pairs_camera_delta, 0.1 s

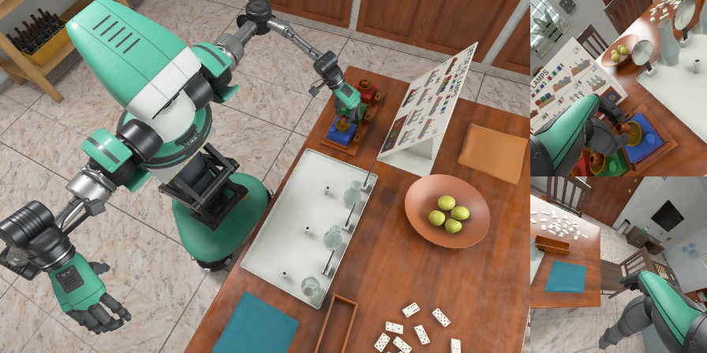R -309 237 657, 9 47 88, 53 73 -44, 96, tips 15 -12 123, 21 106 124, 4 106 125, -13 107 122, -28 104 102. L 290 -217 1172, 9 46 88, -81 -48 34, 18, tips 16 -30 124, 24 -62 125, 6 -63 125, -10 -43 56, -22 -42 51. Base. Camera 1092, -10 -47 -88

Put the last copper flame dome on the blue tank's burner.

R: position x=+0 y=+1 z=+0 thumb thumb_x=+0 thumb_y=+0 thumb_z=+0 index index_x=+0 index_y=+0 index_z=+0 ring ring_x=+0 ring_y=+0 ring_z=+0 | L: position x=+1 y=+2 z=+4 rotation rx=+0.1 ry=+0.1 rz=-0.1 grip=-14 thumb thumb_x=+1 thumb_y=-10 thumb_z=-3 index index_x=-1 index_y=+6 index_z=-2 middle middle_x=+0 middle_y=+5 middle_z=-2 ring ring_x=+0 ring_y=+0 ring_z=+0 little little_x=+0 little_y=+0 little_z=+0 | base forward=+0 left=+0 turn_left=+0.0
